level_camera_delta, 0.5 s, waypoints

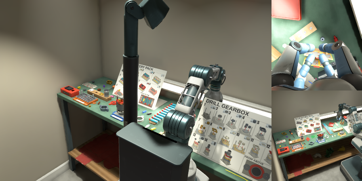R 494 703 1233, 0 100 0, 89 0 -46, 22, tips 0 -20 157, 21 0 158, 0 21 158, -21 0 158. Base. Camera 791, 1 41 91, 100 -1 0

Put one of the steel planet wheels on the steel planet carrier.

R507506511500500500499t500500500i500500500m500500500r500500500 B500500500
